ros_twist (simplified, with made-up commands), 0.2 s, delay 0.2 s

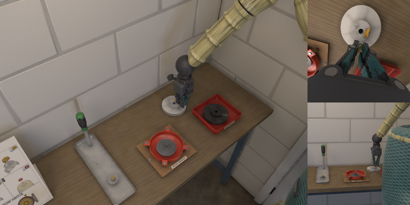R 698 -320 73, -1 0 -100, -43 -90 1, 11. Base. Camera 463 503 1042, 28 -59 -76, -91 -42 0

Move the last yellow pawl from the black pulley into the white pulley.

twist: {linear: {x: 0.042, y: 0.008, z: -0.005}, angular: {x: 0.00, y: 0.00, z: -0.03}}
gripper: {position: 0.000}
cmd_vel: {linear: {x: 0.000, y: 0.000}, angular: {z: 0.00}}
